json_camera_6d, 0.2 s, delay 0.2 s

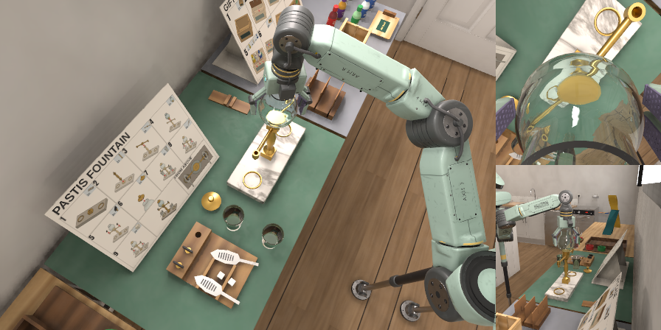R 74 -141 843, -4 44 90, 99 -10 10, 110. Base. Camera 961, 4 -44 -90
{"arm": {"position": [0.074, -0.141, 0.843], "rotation": [-0.135, -0.894, 0.428, 0.990, -0.102, 0.099], "gripper": 0.110}, "base": [0.000, 0.000, 0.000]}

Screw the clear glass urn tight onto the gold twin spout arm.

{"arm": {"position": [0.074, -0.141, 0.843], "rotation": [-0.843, -0.501, 0.198, 0.536, -0.748, 0.391], "gripper": 0.110}, "base": [0.000, 0.000, 0.000]}
